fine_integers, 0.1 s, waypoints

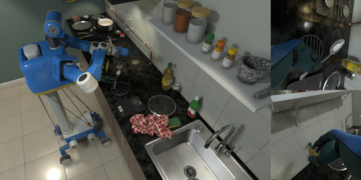R 554 -277 1324, 78 40 -49, 50 -86 9, 22, tips 15 29 124, 21 66 125, 4 65 125. L 428 -229 1035, 84 -54 -9, -20 -45 87, 0, tips 15 -39 124, 23 -51 126, 4 -52 125. Base. Camera 56 -1348 2105, 32 63 -71, 90 -44 1
55416,-27652,132373,-24552,-7354,-14758,2224,1478,2854,12417,2143,6607,12481,357,6549,12514,42814,-22920,103525,17318,4418,11178,0,1549,-3888,12399,2288,-5107,12590,402,-5173,12492,0,0,0

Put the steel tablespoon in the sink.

55446,-27188,132456,-24568,-7360,-14755,2357,1467,2769,12427,2144,6588,12477,361,6649,12541,42825,-22574,103606,17340,4535,11056,0,1695,-5617,11689,2010,-3688,11944,417,-4613,12198,-5,-3021,-1
